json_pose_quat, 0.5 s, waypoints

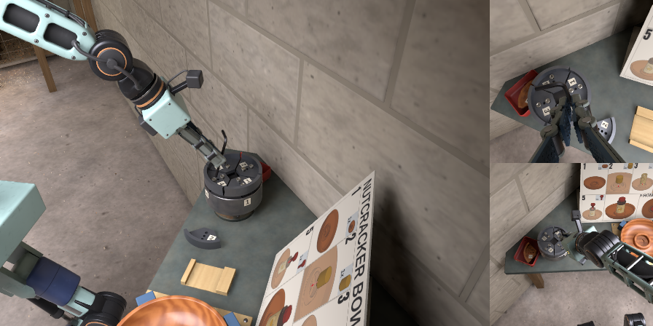R 499 208 179, 51 22 -83, 45 -89 4, 4. Base. Camera 670 -415 674, -14 77 -62, 99 16 -1
{"arm": {"position": [0.499, 0.208, 0.179], "rotation": [0.049, -0.929, -0.230, -0.284], "gripper": 0.004}, "base": [0.000, 0.000, 0.000]}

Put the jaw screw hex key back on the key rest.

{"arm": {"position": [0.504, 0.116, 0.157], "rotation": [-0.001, -0.994, -0.108, -0.018], "gripper": 0.000}}
